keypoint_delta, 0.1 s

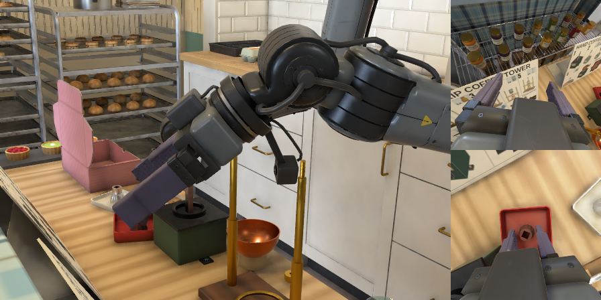R -188 523 1139, -40 91 -12, -29 0 96, 42. L -88 220 541, -76 64 1, 2 0 100, 94. Base. Camera 564, 0 31 95, 100 -1 0

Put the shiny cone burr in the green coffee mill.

R499482501499500502500500502 B500500500
